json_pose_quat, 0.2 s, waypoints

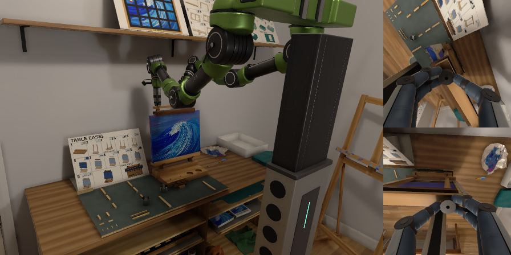R 729 -110 459, -15 -1 -99, 13 -99 -1, 18, tips 0 -19 144, 12 17 146, -12 17 145. L 731 106 460, -14 0 -99, 83 -54 -12, 19, tips 0 19 143, 12 -18 145, -12 -16 145. Base. Camera -545 857 773, 75 -59 -29, -61 -79 6
{"right": {"position": [0.729, -0.110, 0.459], "rotation": [0.002, -0.995, -0.064, 0.073], "gripper": 0.018, "thumb": [0.000, -0.019, 0.144], "index": [0.012, 0.017, 0.146], "middle": [-0.012, 0.017, 0.145]}, "left": {"position": [0.731, 0.106, 0.460], "rotation": [0.035, -0.875, -0.479, 0.062], "gripper": 0.019, "thumb": [0.000, 0.019, 0.143], "index": [0.012, -0.018, 0.145], "middle": [-0.012, -0.016, 0.145]}, "base": [0.000, 0.000, 0.000]}

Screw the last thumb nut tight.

{"right": {"position": [0.728, -0.109, 0.461], "rotation": [-0.017, -0.976, 0.207, 0.069], "gripper": 0.004, "thumb": [0.000, 0.005, 0.133], "index": [0.012, -0.003, 0.137], "middle": [-0.012, -0.003, 0.137]}, "left": {"position": [0.730, 0.107, 0.462], "rotation": [0.020, -0.971, -0.230, 0.068], "gripper": 0.004, "thumb": [0.000, -0.002, 0.134], "index": [0.012, 0.001, 0.138], "middle": [-0.012, 0.002, 0.138]}}
